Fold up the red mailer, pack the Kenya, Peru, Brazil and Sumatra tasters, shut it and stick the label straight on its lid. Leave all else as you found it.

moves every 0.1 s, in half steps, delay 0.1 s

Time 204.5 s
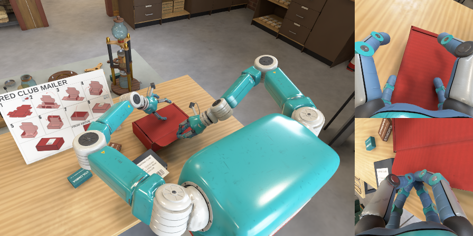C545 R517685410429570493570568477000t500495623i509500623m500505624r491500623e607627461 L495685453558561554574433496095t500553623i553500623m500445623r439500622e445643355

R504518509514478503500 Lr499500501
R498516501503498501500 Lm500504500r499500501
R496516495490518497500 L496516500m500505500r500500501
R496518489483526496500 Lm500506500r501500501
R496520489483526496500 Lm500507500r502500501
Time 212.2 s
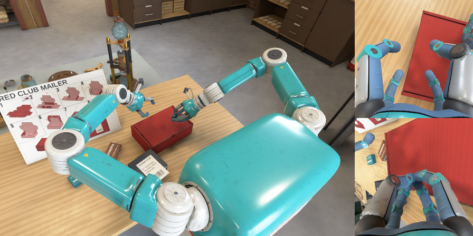C545 R513681436430571495569566469000t500495623i509500623m500506624r491500624e615616460 L475671437541576551588453500060t500539623i535500623m500465623r464500623e435624340

R528490592e538460493 L474484450497510531500t500494499i491500498m500509498r509500498
R530496591501502502500 L480490445497510529500t500497500i499500500m500501500r502500500
R530494596 L486492443497508529500t500494499i493500499m500507499r508500499
R530494596 L494494442497508531500t500500501i504500501m500496501r497500501e497458467
R532494595502502499500 L502496441497508531500t500501500
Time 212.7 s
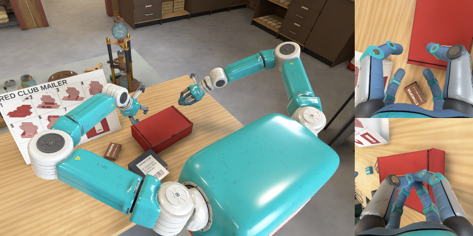C545 R520679462429570496567567468000t500495623i509500623m500506624r491500624e625613460 L469669422521586546598480493049t500532623i530500623m500470623r470500623e433614330

R533496592 L514496443496508532500
R530494591 L527498450496508532500i502500500r498500500
R531496593 L542502466497508531500
R531496593501502502500 L555502482497510529500
R530496591m500494496 L561502495497508529500
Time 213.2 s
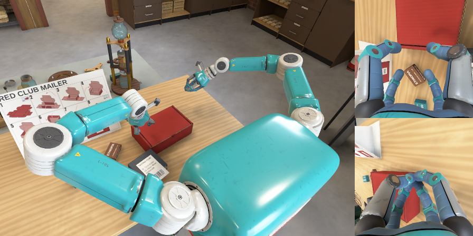C545 R528678488428570496567567467000t500495623i509500623m500506624r491500624e631625461 L478670411497590543598510486055t500535623i534500623m500466623r466500623e436606332

R529494583 L562504503497508531500
R517496547 L563504507497508531500
Rr505500497 L557502507496508527500
Rt500504498 L533500502498506516500
R501496497
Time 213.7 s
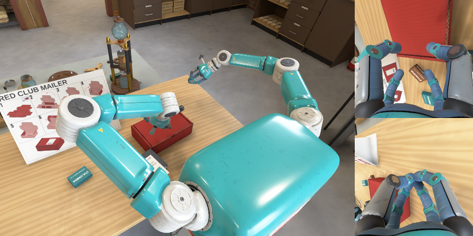C545 R532678500428569496566567467000t500495623i509500623m500506623r491500624e630629462 L492671413478588541592533478055t500535623i534500623m500466623r466500623e447602351

hold
L499498498500500500500
R504498500 L504498500 B498501502
B490501510
R501496497 B476500526
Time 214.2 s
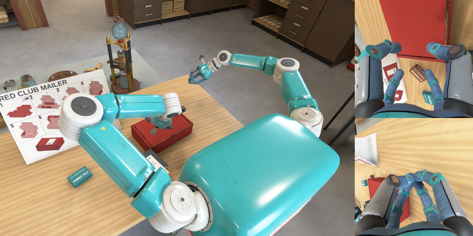C545 R533679499428569496566567467000t500495623i509500623m500506623r491500623e631629460 L492672412478588541592533478055t500535623i534500623m500466623r466500623e448602349

R501492493 L503494492 B463499547
R500490489 L503492490 B453498561
R499496496m500493497 L499496496 B446499570
L499498498500498500500e502494499 B447500572
B452501571
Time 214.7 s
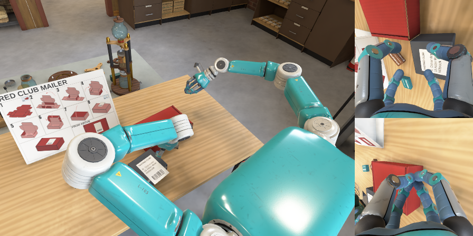C545 R524678471429569485571567478000t500495623i509500623m500506624r491500623e627629449 L499671378471588537594533494055t500535623i534500623m500466623r466500623e465601311

Rt500503497 B462503563
L499500503500500500500 B475504550
hold
R497500503t500504498i495500498 L497500503
hold
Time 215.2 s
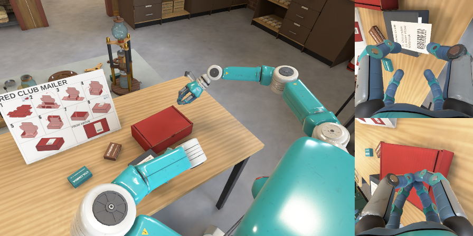C545 R514678455432569477573567487000t500494622i509500623m500505624r491500623e619629445 L499671360467588534594533505055t500535623i534500623m500466623r466500623e474601289

R510496503 L505496502
hold
R501496497
hold
hold
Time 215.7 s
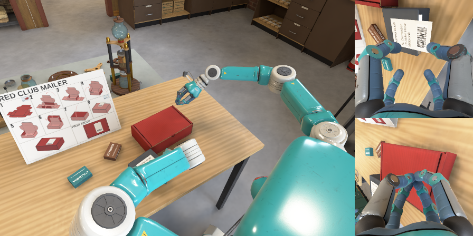C545 R514678455432569477573567487000t500494623i509500623m500505624r491500623e620629445 L500671360467588533594533505055t500535623i534500623m500466623r466500623e475601289

hold
hold
L503536507 B500500500
L503570514
L502566510
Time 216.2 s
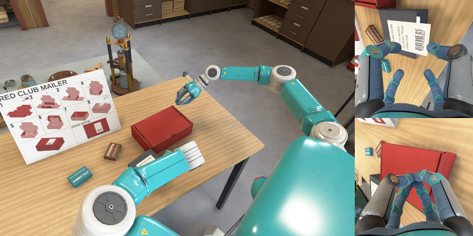C545 R515678455432569477573567487000t500494623i509500623m500505624r491500623e620629445 L500679361467588533594533505056t500535623i534500623m500466623r466500623e474606292

L496550506
L495544504
L495540504
L494532507
L491524510
